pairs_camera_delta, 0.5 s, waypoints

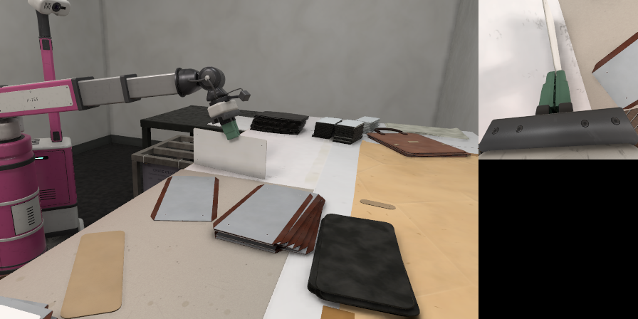R -20 -78 1110, 35 93 7, -49 25 -84, 1. Camera 377, 4 -95 -29

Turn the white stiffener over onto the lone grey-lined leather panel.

position x=-3 y=-7 z=-8 rotation rx=+0.5 ry=+1.1 rz=+0.1 grip=-1
